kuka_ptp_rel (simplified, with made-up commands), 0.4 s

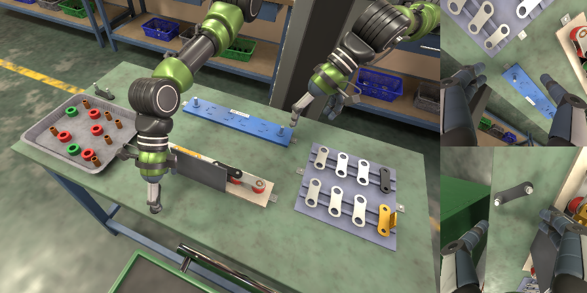R joints 16 19 64 20 -48 148, 631 -344 917, 0 0 -100, -99 -14 0, 85, tips 0 -52 146, 12 50 147, -12 50 147. L joints -36 -10 114 13 -66 159, 376 -19 1004, 0 0 -100, 57 -82 0, 92, tips 0 55 146, 12 -54 146, -12 -54 147. Torso joints 816. Base. Camera 874 -147 1439, -61 -15 -78, -26 97 2

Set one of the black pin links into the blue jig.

R: PTP_REL {A1 3.90, A2 4.49, A3 -10.97, A4 9.51, A5 1.42, A6 -16.55}
R: GRIP(85.7)
L: PTP_REL {A1 0.07, A2 0.00, A3 -0.01, A4 0.07, A5 -0.01, A6 -0.07}
